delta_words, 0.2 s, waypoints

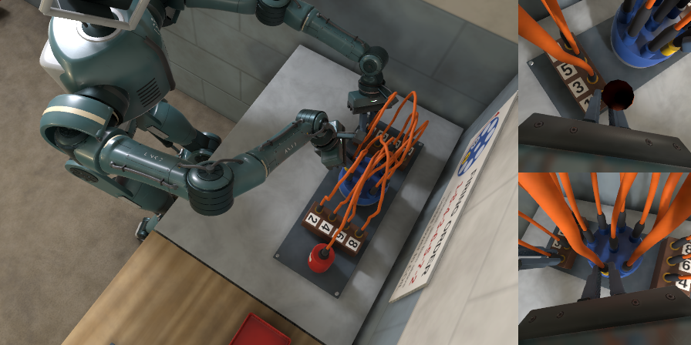R 266 1012 513, 59 81 -4, -5 -1 -100, 14. L 337 1061 635, 9 89 -45, -98 0 -21, 15. Base. Camera 1139, 3 90 42, 100 -3 0

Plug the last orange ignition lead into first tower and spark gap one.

R left 1 down 16 tipleft 3 close 14 L left 1 down 15 away 1 tipaway 2 cw 1 tipleft 2 close 14 B500500500
